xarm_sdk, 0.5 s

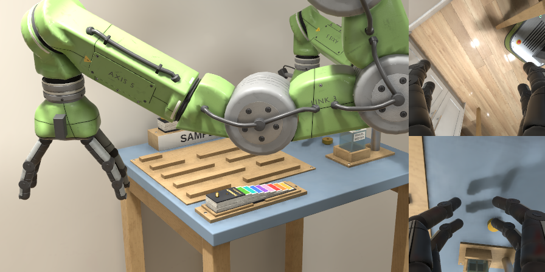R 401 -364 882, 0 0 -100, -24 -97 0, 43, tips 18 -29 146, 18 30 146, -18 30 147, -18 -30 146. L 442 350 987, 6 -6 -100, -83 -56 -2, 126, tips 18 74 147, 18 -74 147, -18 -74 147, -18 74 147. Base. Camera -223 914 1368, 56 -76 -34, -81 -58 -3
right.set_servo_cartesian([401.5, -364.5, 881.8, -180.0, 0.2, -14.2])
right.set_gripper_position(290)
right.move_thumb(18.4, -29.4, 146.4)
right.move_index(18.4, 29.6, 146.3)
right.move_middle(-18.4, 29.8, 146.6)
right.move_ring(-18.4, -29.7, 146.4)
left.set_servo_cartesian([442.1, 349.8, 987.4, -178.9, -4.6, -55.7])
left.set_gripper_position(850)
left.move_thumb(18.4, 74.0, 146.6)
left.move_index(18.4, -74.1, 146.5)
left.move_middle(-18.4, -74.1, 146.5)
left.move_ring(-18.4, 74.1, 146.5)
base.move(0.0, 0.0, 0.0)

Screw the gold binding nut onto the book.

right.set_servo_cartesian([401.8, -364.9, 881.6, -180.0, 0.1, -14.2])
right.set_gripper_position(288)
right.move_index(18.4, 29.0, 146.3)
right.move_middle(-18.4, 30.3, 146.6)
right.move_ring(-18.4, -29.9, 146.4)
left.set_servo_cartesian([442.4, 349.2, 987.6, -178.8, -4.7, -55.7])
base.move(-13.6, 7.7, -3.9)
